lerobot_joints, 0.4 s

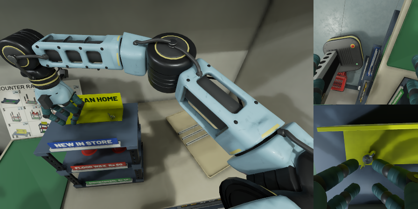R joints 105 0 -98 58 -73 91 -5, 528 34 1223, 1 0 -100, -47 -88 -1, 16, tips 19 -16 131, 19 16 131, -19 16 131, -19 -16 131. L joints 117 104 -117 124 -91 91 13, 332 402 1121, -1 -9 -100, 99 -17 0, 112, tips 19 66 131, 19 -66 131, -19 -66 131, -19 66 131. Torso joints 872. Base. Head -32 44. Camera 123 -41 1576, 61 -38 -70, -53 -85 0
{"right_j1.pos": 105.2, "right_j2.pos": 0.2, "right_j3.pos": -97.9, "right_j4.pos": 57.9, "right_j5.pos": -73.3, "right_j6.pos": 91.0, "right_j7.pos": -5.1, "right_grip.pos": 14, "right_thumb_x.pos": 18.7, "right_thumb_y.pos": -16.3, "right_thumb_z.pos": 131.4, "right_index_x.pos": 18.6, "right_index_y.pos": 15.9, "right_index_z.pos": 131.0, "right_middle_x.pos": -18.6, "right_middle_y.pos": 16.1, "right_middle_z.pos": 130.8, "right_ring_x.pos": -18.6, "right_ring_y.pos": -15.8, "right_ring_z.pos": 131.0, "left_j1.pos": 116.9, "left_j2.pos": 103.5, "left_j3.pos": -117.3, "left_j4.pos": 124.5, "left_j5.pos": -90.7, "left_j6.pos": 91.3, "left_j7.pos": 12.7, "left_grip.pos": 100, "left_thumb_x.pos": 18.8, "left_thumb_y.pos": 66.4, "left_thumb_z.pos": 130.9, "left_index_x.pos": 18.6, "left_index_y.pos": -65.9, "left_index_z.pos": 130.7, "left_middle_x.pos": -18.6, "left_middle_y.pos": -66.0, "left_middle_z.pos": 130.9, "left_ring_x.pos": -18.6, "left_ring_y.pos": 65.7, "left_ring_z.pos": 130.8, "t1.pos": 872.2, "forward.pos": 0.0, "left.pos": 0.0, "turn_left.pos": 0.0, "pan.pos": -31.9, "tilt.pos": 44.1}

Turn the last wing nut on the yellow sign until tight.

{"right_j1.pos": 105.0, "right_j2.pos": 5.4, "right_j3.pos": -96.0, "right_j4.pos": 68.0, "right_j5.pos": -80.7, "right_j6.pos": 91.1, "right_j7.pos": -66.5, "right_grip.pos": 14, "right_thumb_x.pos": 18.8, "right_thumb_y.pos": -16.0, "right_thumb_z.pos": 131.2, "right_index_x.pos": 18.6, "right_index_y.pos": 16.0, "right_index_z.pos": 130.9, "right_middle_x.pos": -18.6, "right_middle_y.pos": 16.1, "right_middle_z.pos": 130.8, "right_ring_x.pos": -18.6, "right_ring_y.pos": -16.0, "right_ring_z.pos": 131.1, "left_j1.pos": 116.9, "left_j2.pos": 103.6, "left_j3.pos": -117.3, "left_j4.pos": 124.5, "left_j5.pos": -90.7, "left_j6.pos": 91.3, "left_j7.pos": 12.7, "left_grip.pos": 100, "left_thumb_x.pos": 18.8, "left_thumb_y.pos": 66.2, "left_thumb_z.pos": 131.0, "left_index_x.pos": 18.6, "left_index_y.pos": -66.0, "left_index_z.pos": 130.6, "left_middle_x.pos": -18.6, "left_middle_y.pos": -66.9, "left_middle_z.pos": 131.3, "left_ring_x.pos": -18.6, "left_ring_y.pos": 65.8, "left_ring_z.pos": 130.7, "t1.pos": 872.2, "forward.pos": 0.0, "left.pos": -0.1, "turn_left.pos": 0.0, "pan.pos": -31.9, "tilt.pos": 44.1}
